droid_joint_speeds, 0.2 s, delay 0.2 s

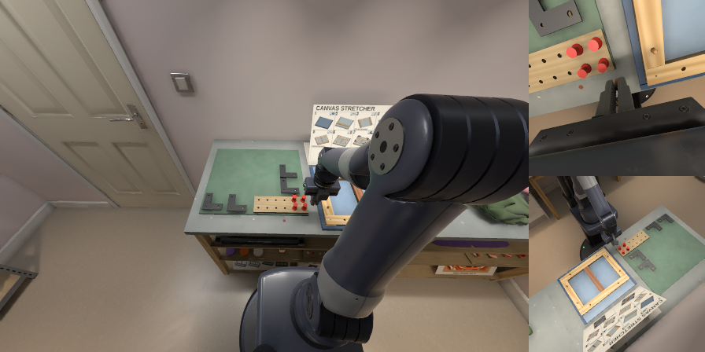R joints 6 19 111 1 50 -7, 390 -30 104, 0 1 -100, 1 -100 -1, 7. Torso joints 519. Base. Camera 18 155 682, 65 1 -76, 2 -100 0

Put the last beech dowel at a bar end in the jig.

[0.71, 0.14, -0.01, 0.00, -0.13, -0.71, 1.00, 0.000, 0.000, 0.000, 0.00]
